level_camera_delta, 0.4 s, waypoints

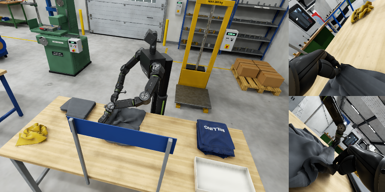R -231 1066 1320, -12 82 -56, -17 -57 -80, 0, tips 13 39 102, 17 49 106, 3 47 104, -11 43 102, -23 44 92. L -298 1066 997, -6 100 -6, 64 9 76, 0, tips 13 -38 102, 17 -49 106, 3 -46 104, -11 -42 102, -23 -44 92. Base. Camera 1155, 4 58 81, 100 -7 0

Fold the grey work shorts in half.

R490504502500500499500t502514493i500486495m500497498r500500500l500500500 L490503502500500499500t502484492i499513495m501503498r500500500l500500500 B555465501
